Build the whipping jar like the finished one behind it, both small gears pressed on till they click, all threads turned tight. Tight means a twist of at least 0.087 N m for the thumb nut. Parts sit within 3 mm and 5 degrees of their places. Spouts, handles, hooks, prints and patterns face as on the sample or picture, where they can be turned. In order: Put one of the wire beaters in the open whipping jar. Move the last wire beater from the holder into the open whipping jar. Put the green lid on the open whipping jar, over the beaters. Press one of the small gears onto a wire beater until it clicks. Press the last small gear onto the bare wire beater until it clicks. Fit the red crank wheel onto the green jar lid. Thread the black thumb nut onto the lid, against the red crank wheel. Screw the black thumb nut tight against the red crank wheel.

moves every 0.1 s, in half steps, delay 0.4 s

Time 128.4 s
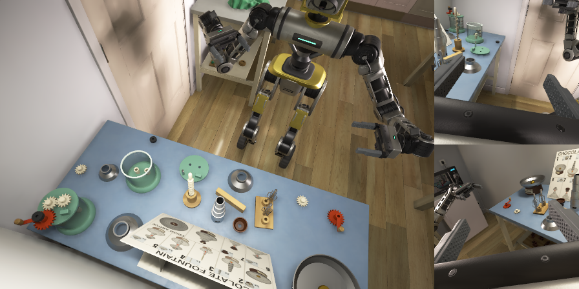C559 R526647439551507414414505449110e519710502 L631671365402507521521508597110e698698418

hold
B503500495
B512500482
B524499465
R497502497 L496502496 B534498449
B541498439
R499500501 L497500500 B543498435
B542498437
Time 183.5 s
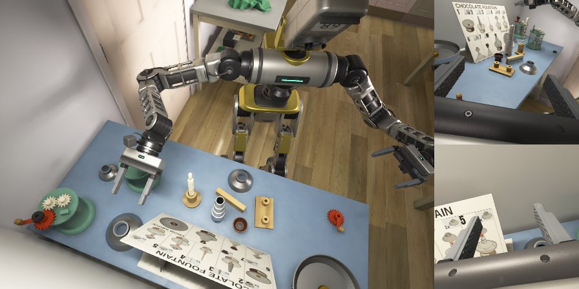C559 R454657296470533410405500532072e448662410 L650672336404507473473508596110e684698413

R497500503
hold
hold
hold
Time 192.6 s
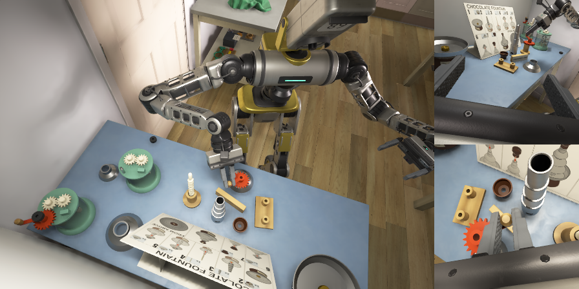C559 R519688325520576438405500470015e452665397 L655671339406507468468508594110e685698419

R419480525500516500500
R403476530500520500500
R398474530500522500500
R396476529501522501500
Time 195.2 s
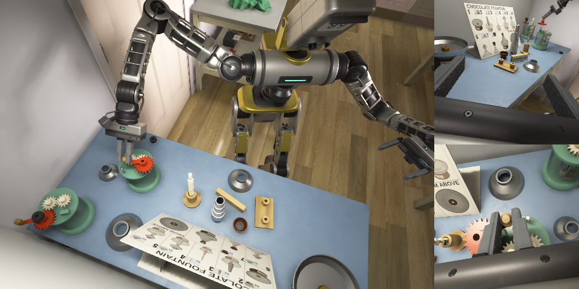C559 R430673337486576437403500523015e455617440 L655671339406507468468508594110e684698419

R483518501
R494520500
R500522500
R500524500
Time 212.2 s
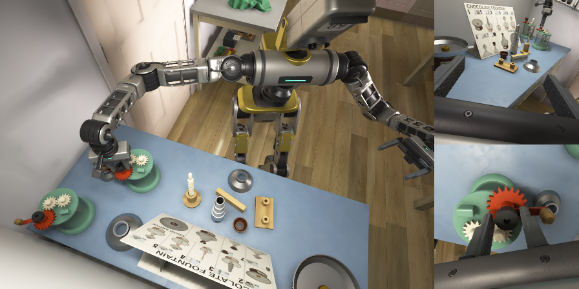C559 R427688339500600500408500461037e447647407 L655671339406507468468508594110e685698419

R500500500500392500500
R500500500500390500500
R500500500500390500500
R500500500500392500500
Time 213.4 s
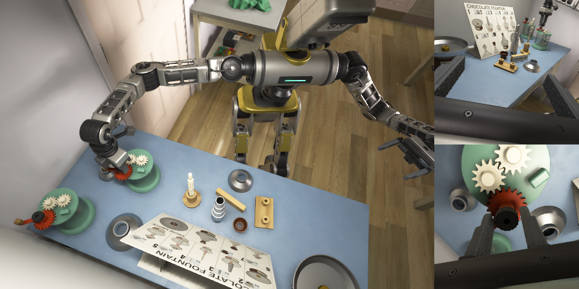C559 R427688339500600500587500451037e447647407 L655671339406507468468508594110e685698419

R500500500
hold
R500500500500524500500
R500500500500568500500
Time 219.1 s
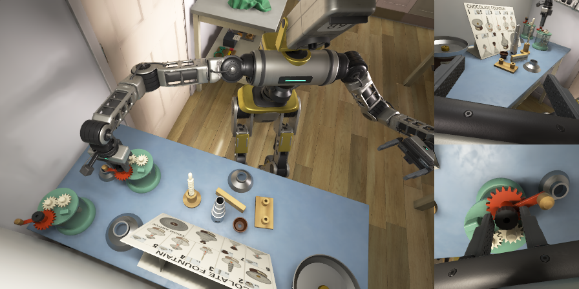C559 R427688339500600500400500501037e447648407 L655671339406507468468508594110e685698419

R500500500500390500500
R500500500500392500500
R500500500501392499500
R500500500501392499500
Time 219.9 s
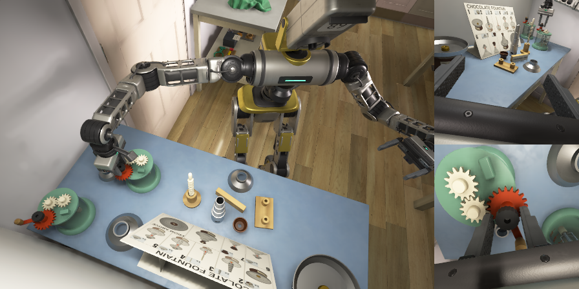C559 R427688339500600500506500400037e447648406 L655671339406507468468508594110e685698419

R500500500500436500500
hold
hold
R500500500500500500463
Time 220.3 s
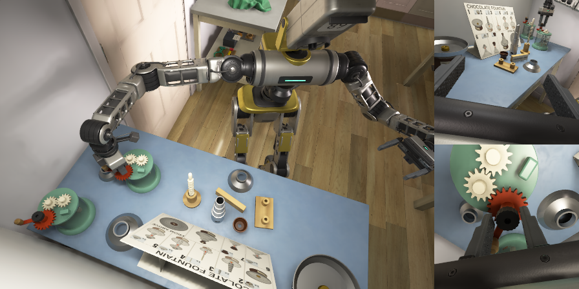C559 R427688339500600500577500436037e447647407 L655671339406507468468508594110e685698419

hold
hold
hold
R500500500500508500500
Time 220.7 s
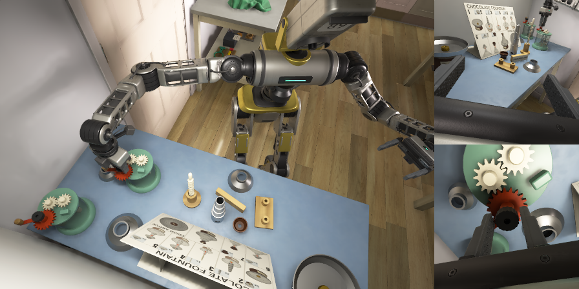C559 R427688339500600500588500452037e447647407 L655671339406507468468508594110e685698419

R500500500500546500500
R500500500500586500500
R500500500500604500500
R500500500500608500500
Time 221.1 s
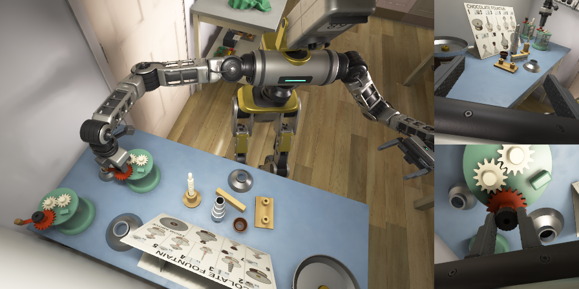C559 R427688339500600500587500451028e447647407 L655671339406507468468508594110e685698419

R500500500500610500500
R500500500500610500500
R500500500500608500500
R500500500500608500500
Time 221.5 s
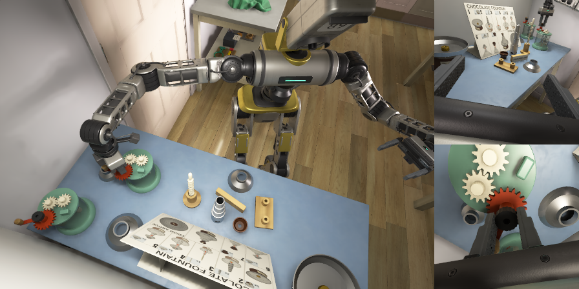C559 R427688339500600500542500409028e447647407 L655671339406507468468508594110e685698419

R500500500500610500500
R500500500500610500500
R500500500500608500500
R500500500500608500500
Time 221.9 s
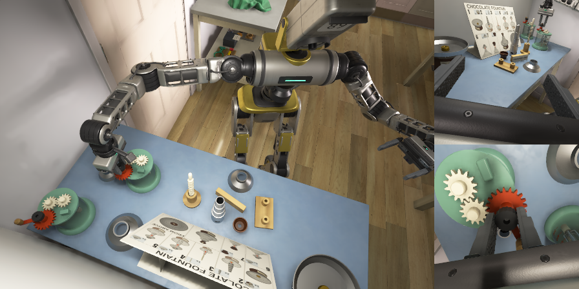C559 R427688339500600500461500408028e447648407 L655671339406507468468508594110e685698419

R500500500500610500500
R500500500500610500500
R501500499500608500500
R501500499500608500500
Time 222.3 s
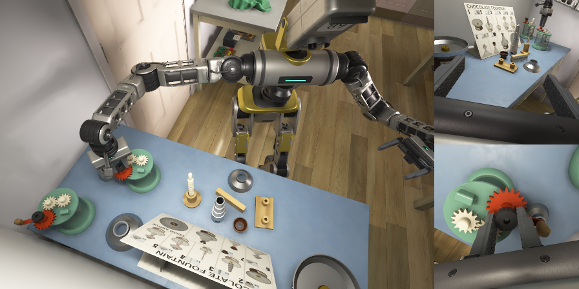C559 R427688339500600500406500466028e447648407 L655671339406507468468508594110e685698419

R500500500500608500500
R500500500500608500500
R500500500500610500500
R500500500500610500500
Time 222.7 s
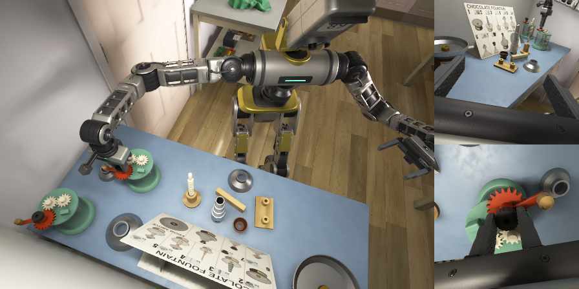C559 R427688339500600500411500546028e447648407 L655671339406507468468508594110e685698419

R500500500500608500500
R500500500500608500500
R500500500500610500500
R500500500500610500500
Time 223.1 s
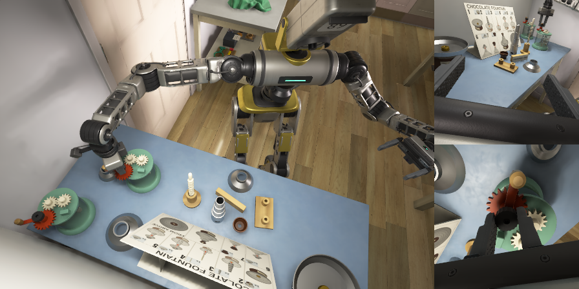C559 R427688339500600500473500596028e447648407 L655671339406507468468508594110e685698419

R500500500500608500500
R500500500500608500500
R500500500500608500500
R500500500500602500500
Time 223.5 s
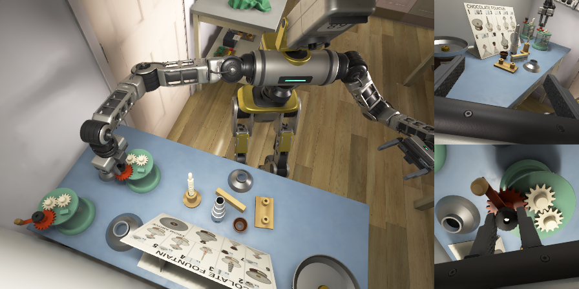C559 R427688339500600500543500590028e447648407 L655671339406507468468508594110e685698419

R500500500500564500500
R500500500500522500500
hold
hold
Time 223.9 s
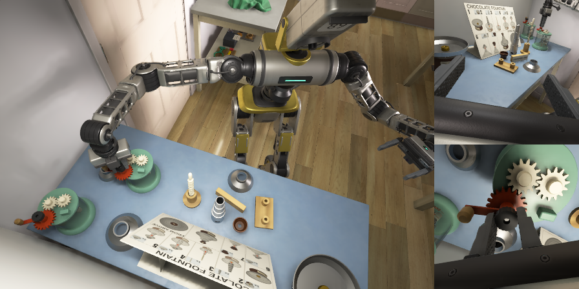C559 R427688339500600500595500530028e447648407 L655671339406507468468508594110e685698419

R500500500500500500510
R500500500500500500509
hold
hold
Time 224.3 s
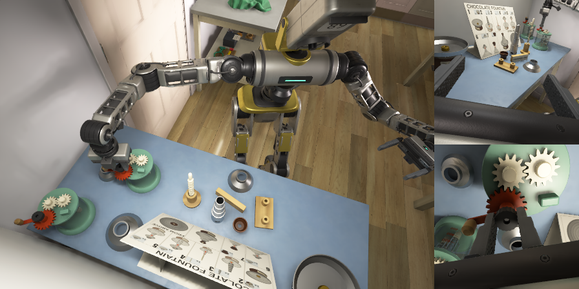C559 R427688339500600500600500502028e447648407 L655671339406507468468508594110e685698419

R500500500500478500500
R500500500500440500500
R500498500500412500500
R500498500500404500500
R500500500500402500500
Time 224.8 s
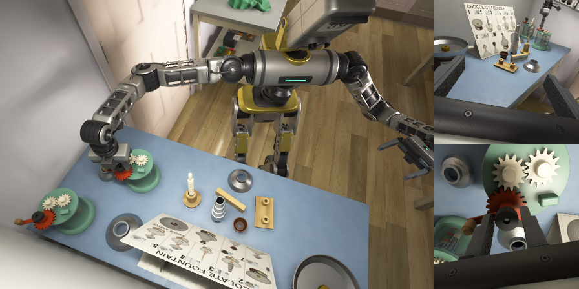C559 R427688339500600500600500504037e447648407 L655671339406507468468508594110e685698419

R500502500500402500500
R500500500500404500500
R500500500500404500500
R500500500500402500500
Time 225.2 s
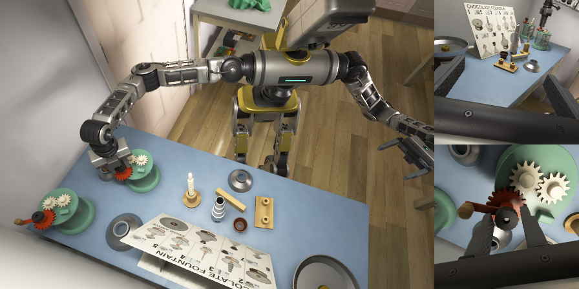C559 R427688339500600500583500556037e447648407 L655671339406507468468508594110e685698419

R500500500500402500500
R500500500500404500500
R500500500500404500500
R500500500500402500500
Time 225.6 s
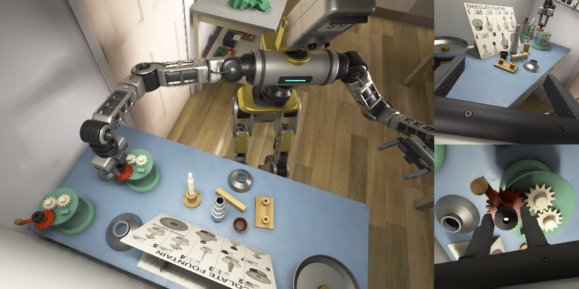C559 R427688339500600500515500599037e447648407 L655671339406507468468508594110e685698419

R500500500500402500500
R500500500500424500500
R500500500500464500500
hold
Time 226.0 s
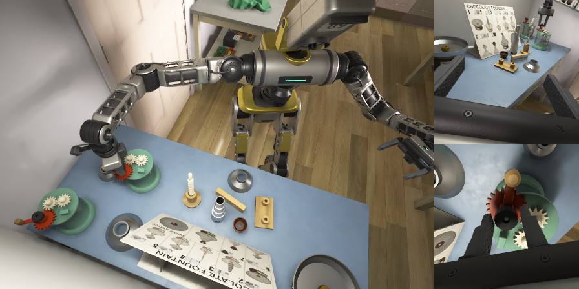C559 R427688339500600500453500588037e447648407 L655671339406507468468508594110e685698419

hold
R500500500500500500463
hold
hold
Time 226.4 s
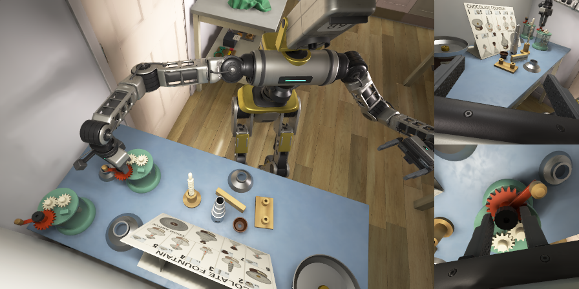C559 R427688339500600500414500552037e447648406 L655671339406507468468508594110e685698419

hold
R500500500500526500500
R500500500500568500500
R500500500500596500500
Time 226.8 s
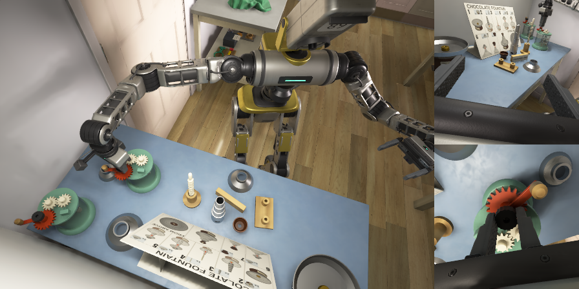C559 R427688339500600500414500552027e447648406 L655671339406507468468508594110e685698419

R500500500500604500500
R500500500500606500500
R500500500500606500500
R500502500500592500500
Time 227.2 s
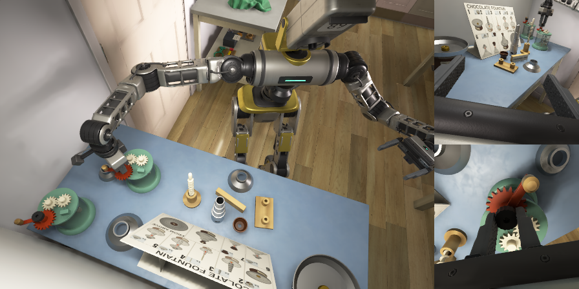C559 R427688339500600500444500583027e447648406 L655671339406507468468508594110e685698419

R500506500500564500500
R500510500500544500500
R500512500500536500500
R500514500500536500500
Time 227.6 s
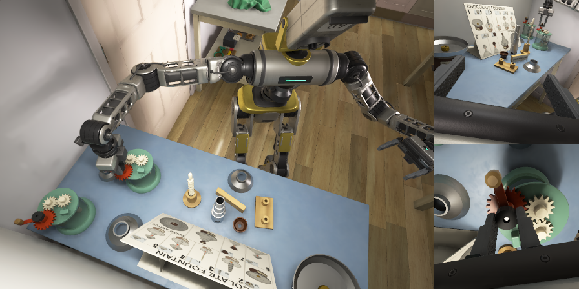C559 R427688339500600500509500600027e447648407 L655671339406507468468508594110e685698419

R499514499500536500500
R500514497500534500500
R500514497500534500500
R500514497500526500500
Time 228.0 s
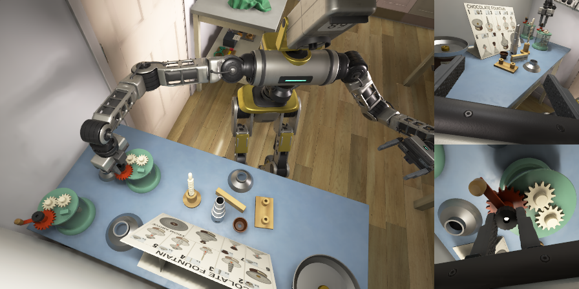C559 R427688339500600500546500589027e447647407 L655671339406507468468508594110e685698419

hold
hold
hold
R503508494500492500500
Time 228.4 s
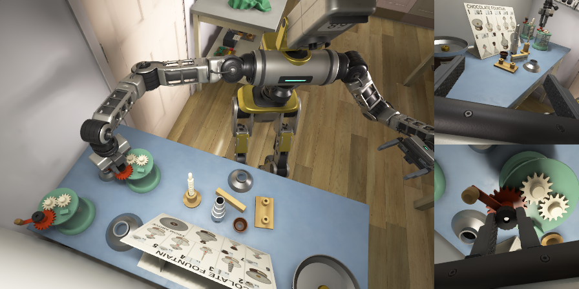C559 R427688339500600500564500577027e447647407 L655671339406507468468508594110e685698419

R504502496500482500500
R503500497500486500500
R501500499500494500500
hold
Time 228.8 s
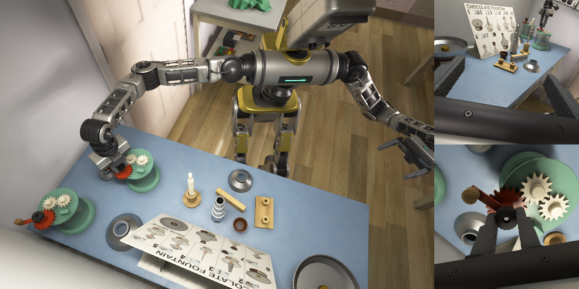C559 R427688339500600500564500577027e447647407 L655671340406507468468508594110e685698419

R500500500
R500500500500500500515
hold
hold
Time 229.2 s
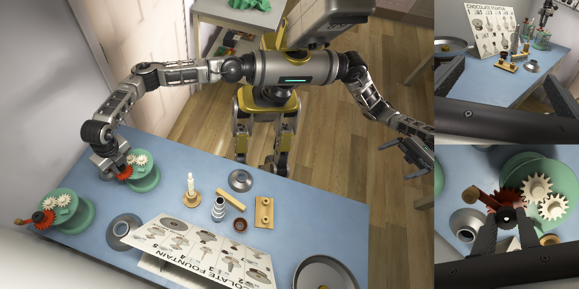C559 R428688339500600500559500581027e447648407 L655671339406507468468508594110e685698419

hold
R500496500
R500478500
R502456504
R509442520
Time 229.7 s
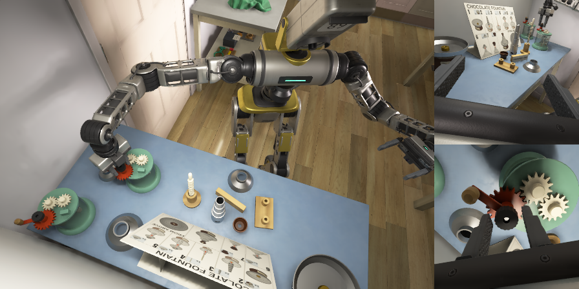C559 R428688339500600500559500581042e447648407 L655671339406507468468508594110e685698419

R520434538
R538434544
R554442539500500500530
R552456529e504450539
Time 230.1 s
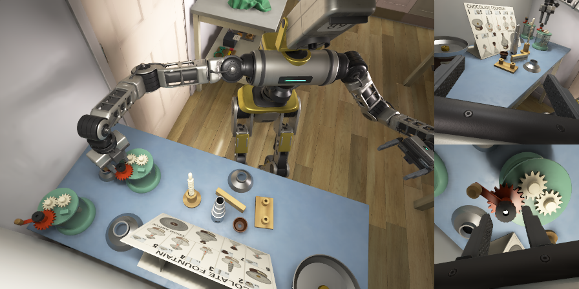C559 R428682339500600500559500581042e447648406 L655671339406507468468508594110e685698419

R539466520e506458525
R519482509e505474513
R506494503
hold
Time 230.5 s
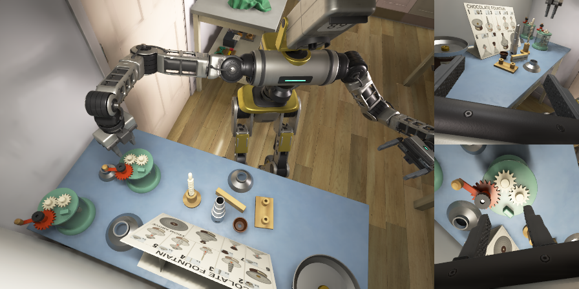C559 R438667349499600500559501581072e447634417 L655671339406507468468508594110e685698419

hold
hold
hold
hold
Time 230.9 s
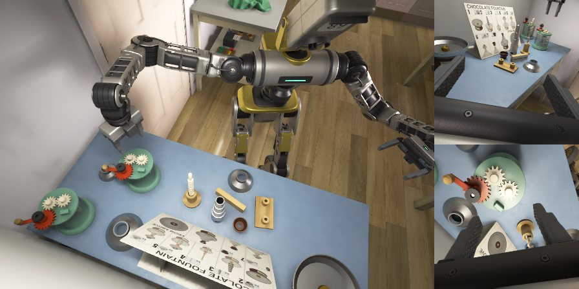C559 R441665350500600500559500581072e447631419 L655671339406507468468508594110e685698419

hold
hold
hold
hold
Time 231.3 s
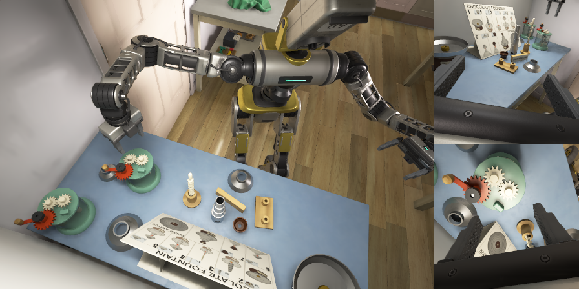C559 R441665350500600500559500581072e447631419 L655671339406507468468508594110e685698419

hold
hold
hold
hold
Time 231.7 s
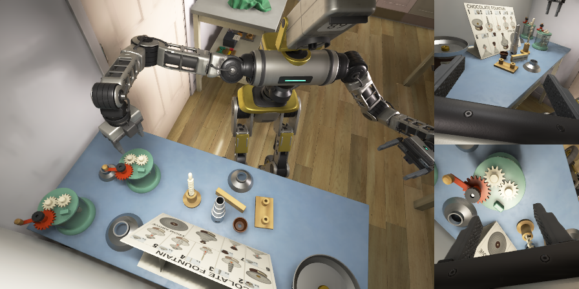C559 R441665350500600500559500581072e447631419 L655671339406507468468508594110e685698419

done
